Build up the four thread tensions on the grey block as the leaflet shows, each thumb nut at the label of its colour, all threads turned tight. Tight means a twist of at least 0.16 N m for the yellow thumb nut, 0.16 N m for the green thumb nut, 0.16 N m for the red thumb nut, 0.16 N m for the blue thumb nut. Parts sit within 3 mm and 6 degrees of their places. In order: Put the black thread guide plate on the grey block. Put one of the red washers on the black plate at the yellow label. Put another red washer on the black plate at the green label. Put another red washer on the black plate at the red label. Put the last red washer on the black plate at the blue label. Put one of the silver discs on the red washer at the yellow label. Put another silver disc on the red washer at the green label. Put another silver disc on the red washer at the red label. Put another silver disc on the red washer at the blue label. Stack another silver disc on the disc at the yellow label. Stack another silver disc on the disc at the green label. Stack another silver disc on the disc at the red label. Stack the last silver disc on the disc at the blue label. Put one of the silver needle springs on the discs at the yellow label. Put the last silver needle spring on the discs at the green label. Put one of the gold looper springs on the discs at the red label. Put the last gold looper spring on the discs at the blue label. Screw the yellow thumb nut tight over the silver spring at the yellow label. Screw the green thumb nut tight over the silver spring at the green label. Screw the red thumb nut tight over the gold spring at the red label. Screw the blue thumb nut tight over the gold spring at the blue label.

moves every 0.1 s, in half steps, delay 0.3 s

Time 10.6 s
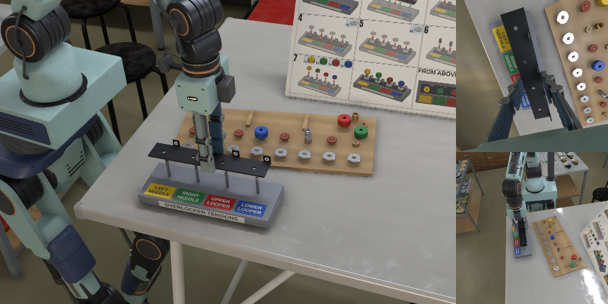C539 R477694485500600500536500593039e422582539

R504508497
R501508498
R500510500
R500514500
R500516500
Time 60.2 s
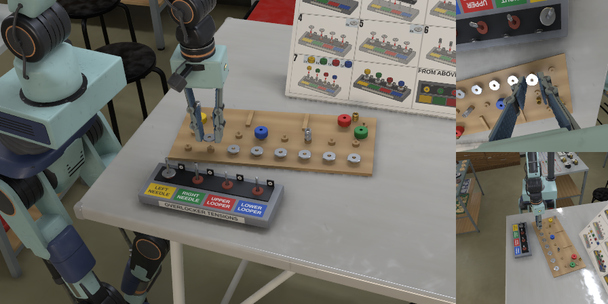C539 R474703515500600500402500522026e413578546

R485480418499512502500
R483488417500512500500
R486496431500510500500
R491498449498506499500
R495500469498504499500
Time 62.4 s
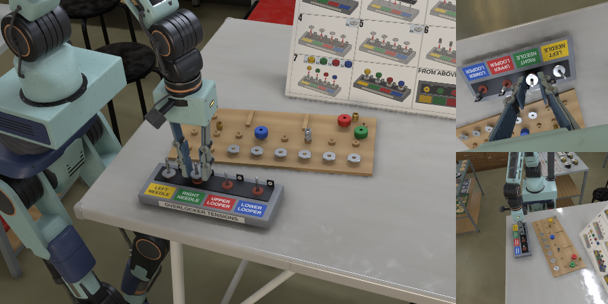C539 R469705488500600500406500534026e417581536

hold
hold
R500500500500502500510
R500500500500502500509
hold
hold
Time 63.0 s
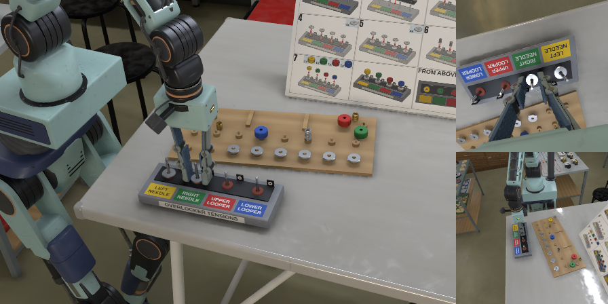C539 R469707488500600500406500534026e418582535

R500494500
R500482500
R500466500
R500456500
R504454506500498500500
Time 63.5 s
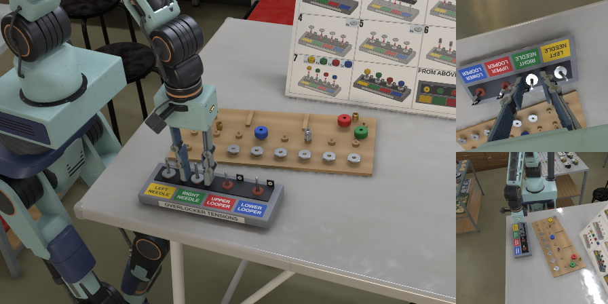C539 R469706488500600500406500535035e418582535

R512462517500496500500
R523478535501494503500
R536496555501492503500
R546512568500490500500
R551526575500488500500
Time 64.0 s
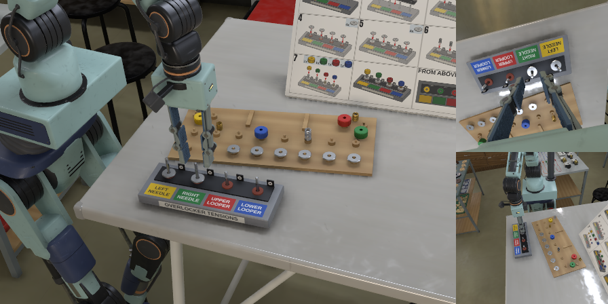C539 R470696489501600500406501534035e413579539

R547530569500490500500
R538526555500492500500
R524516538501494498500
R514510522
R507504510
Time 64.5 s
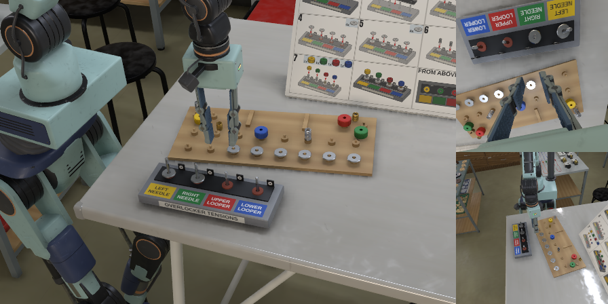C539 R482699507499600500403500525035e418580543

R503502504500498500500
hold
hold
hold
R500514500
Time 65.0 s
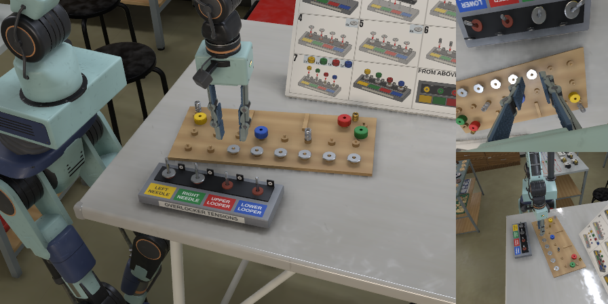C539 R485702513500600500402500522035e420581543

R502530501
R502534501
R500530500
R498522499
R500516500
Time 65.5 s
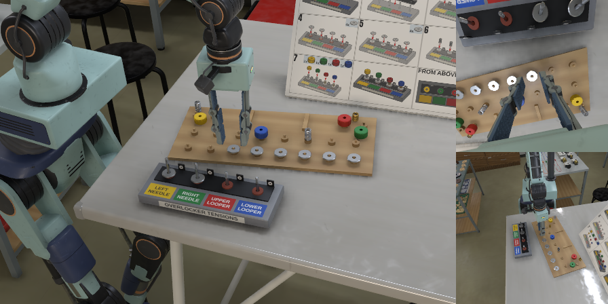C539 R486706513500600500402500521035e422582542

hold
R499502502
R500500500500500500486
R500500500
hold
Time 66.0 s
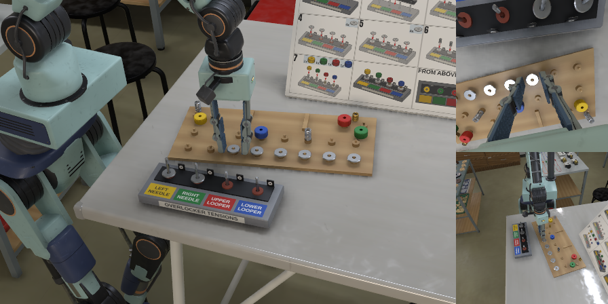C539 R486711513500600500402500521035e425583541

hold
hold
R500500500500500500493
R500500500500500500504
hold
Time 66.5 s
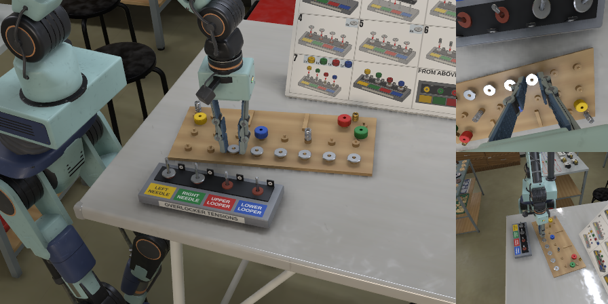C539 R486711513500600500402500521026e425583541

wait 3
R500490500
R500480500
R500470500
R499464497
R498458486502502501500
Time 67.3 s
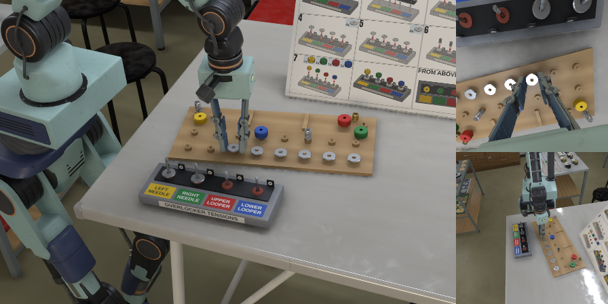C539 R486709513500600500402500521026e424583541

R498458471500504500500
R497462446500508500500
R493470426500510500500e502504486
R490480412502512501500e510510478
R491490410500512500500
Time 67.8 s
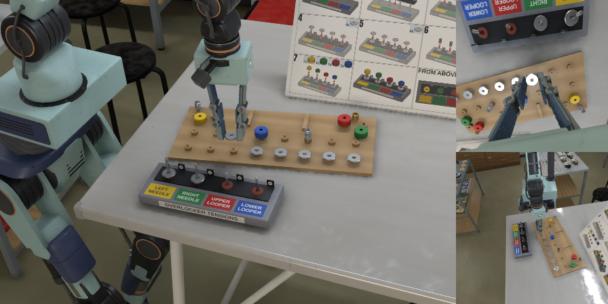C539 R485699508500600500403500523026e420581542

R493496426498510499500
R495498445498506499500
R496500465498504499500
R498502481
R501500494
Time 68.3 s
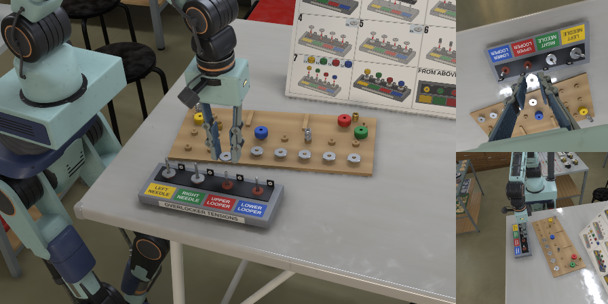C539 R483695487500600501406500533026e422584536

R501498498
hold
hold
R500514500
R501528498
R501528498
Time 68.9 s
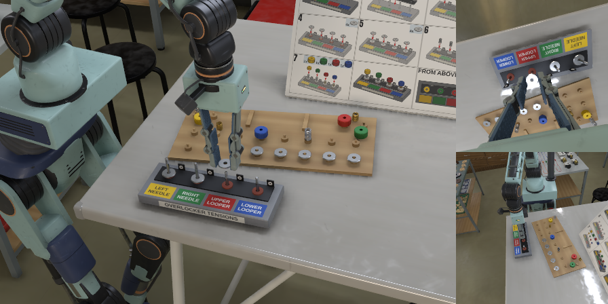C539 R483695483500600500406500535026e423585534

R500524500
R499526502
R500528500
R500526500
R500520500
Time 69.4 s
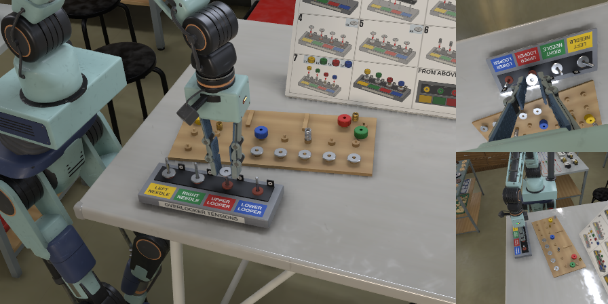C539 R483700483500600500406500534026e425586532

R500514500
R501506498
R500502500
hold
R500500500
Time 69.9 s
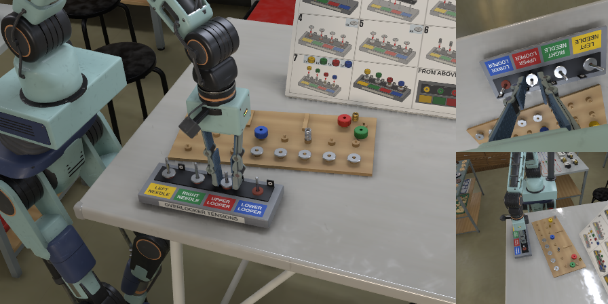C539 R483706483500600500406500534026e427588531

hold
R500500500500500500510
R500500500500500500509
hold
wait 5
R500498500
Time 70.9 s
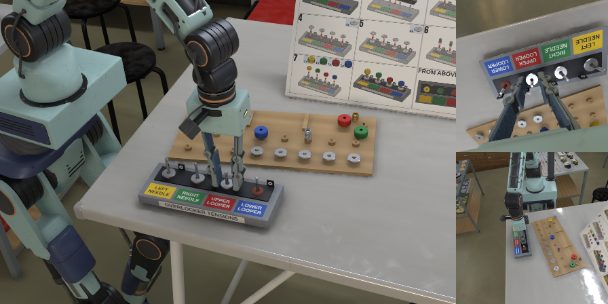C539 R483707483500600500406500534031e427588530

R500488500
R500474500
R500460500
R501454503
R507458512
R514468526501496503500
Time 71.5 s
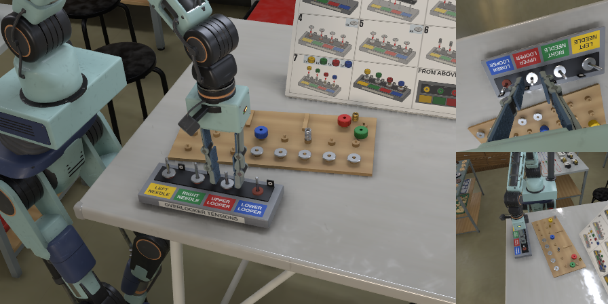C539 R483704483501600500406501534035e426587531

R525486549501492503500
R536504570500490500500
R542520581500490500500
R542528581500488500500
R537530568500490500500
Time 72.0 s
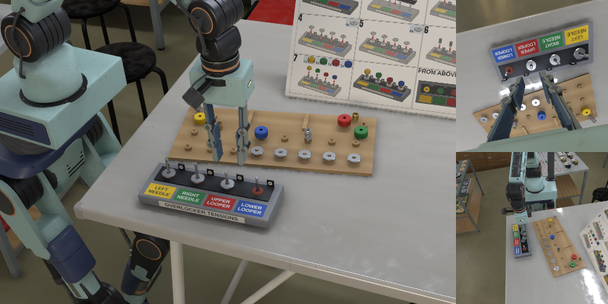C539 R486695489500600500405500532035e423584535

R527524550500492500500
R518514533
R509508518
R503504508
R501502503501498498500
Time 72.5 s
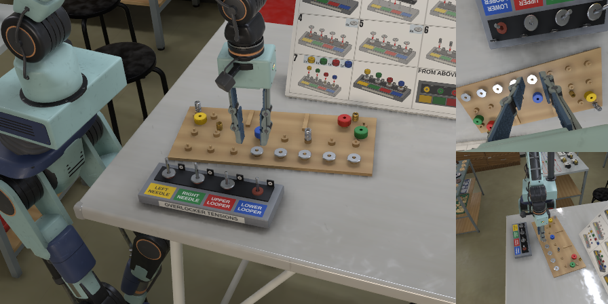C539 R496701508500600500403500523035e428585540

hold
hold
R500514500
R500528500
R500534500
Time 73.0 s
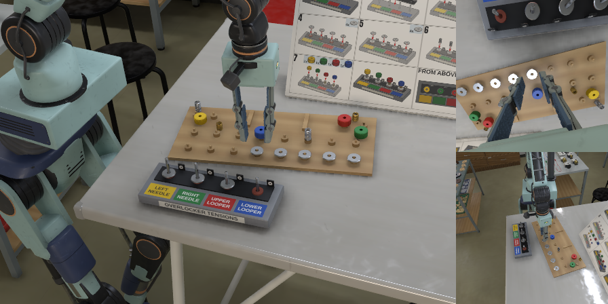C539 R497702510500600500402500521035e429586540

R501530498e518510500
R500522500
R500512500
R500506500
hold
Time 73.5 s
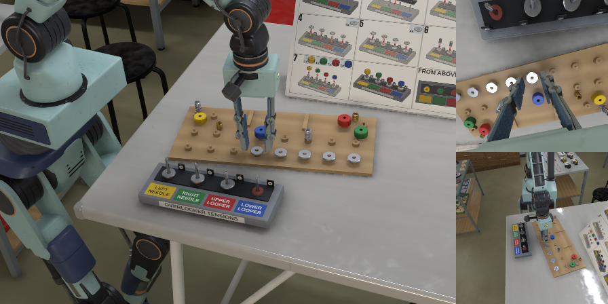C539 R497709510500600500402500521035e432588540

R500502500
R500500500500500500486
hold
R500500500
hold
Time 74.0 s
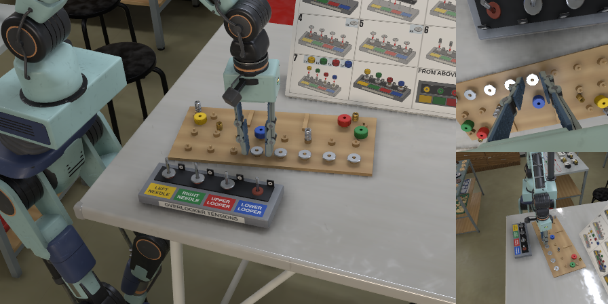C539 R497711510500600500402500521035e433588539

hold
R500500500500500500493
R500500500500500500504
hold
hold
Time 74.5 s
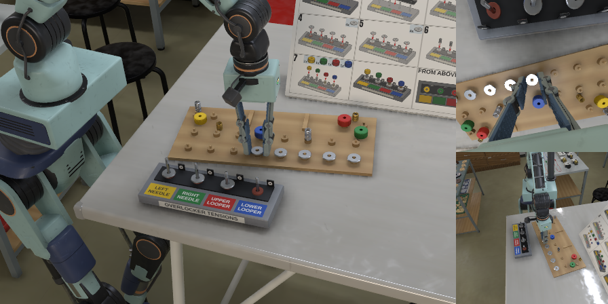C539 R497711510500600500402500521026e433588539

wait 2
R500490500
R500480500
R500470500
R501464498
R500458487501502503500
R500456467502504501500
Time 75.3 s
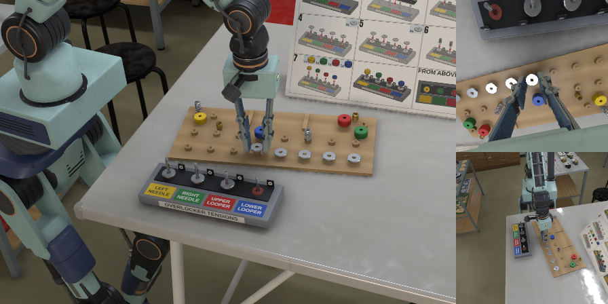C539 R497709510500600500402500521026e432587540

R499460440500508500500
R497468417500510500500
R498480404500512500500
R498492404500512500500
R499496418498510499500
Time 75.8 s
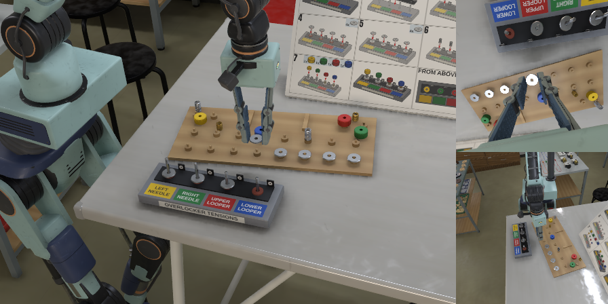C539 R497697501500600500403500525026e429586539

R498498437498508499500
R500500462
R500500480
R502500492500502500500
R500500496
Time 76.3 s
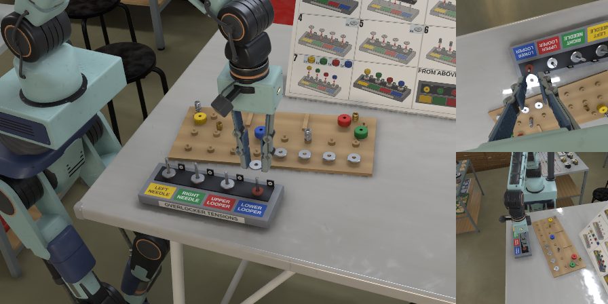C539 R497695479500600501406500534026e432591529

hold
hold
hold
R499514502
R499528502
R500530500
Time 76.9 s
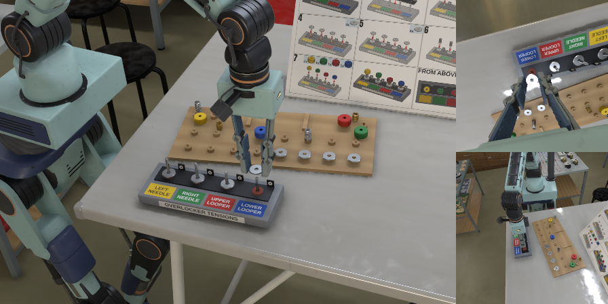C539 R497695477500600501406500535026e433592528

R500524500498500499500
R499524502
R500528500
R501526498
R500522500
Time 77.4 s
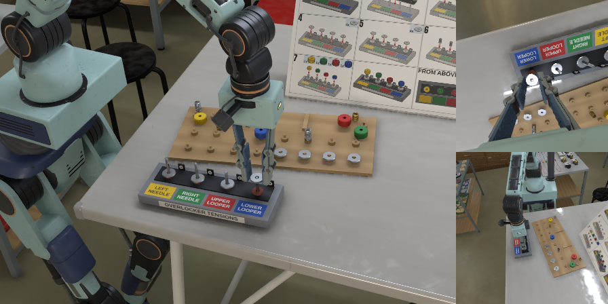C539 R497700477500600500406500535026e434593527

R500514500
R500508500
hold
hold
hold
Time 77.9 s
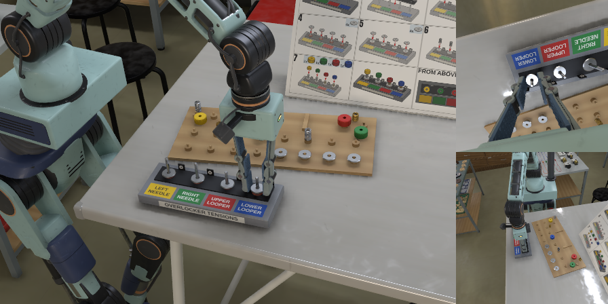C539 R497707477500600500406500535026e436595526

R500500500500500500510
R500500500500500500509
hold
hold
hold
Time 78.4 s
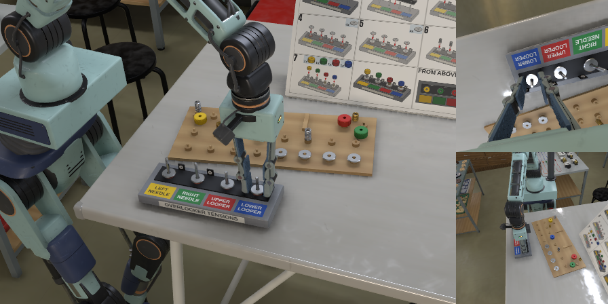C539 R497707477500600500406500535033e436595525

R500492500
R500480500
R500466500
R500454500
R503454508500498500500
R508462521
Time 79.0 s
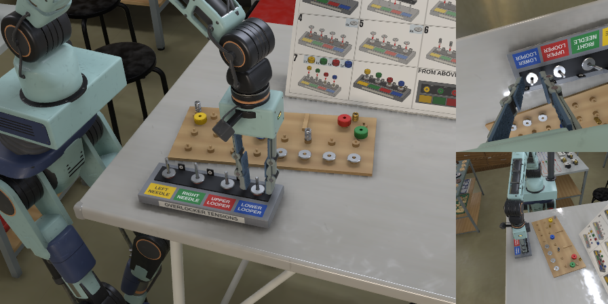C539 R497704477500600500406500535035e435594526

R519480544502494501500e503490528
R528498568502490501500e509492533
R535514585499488502500
R537524590499488502500
R534530584500488500500
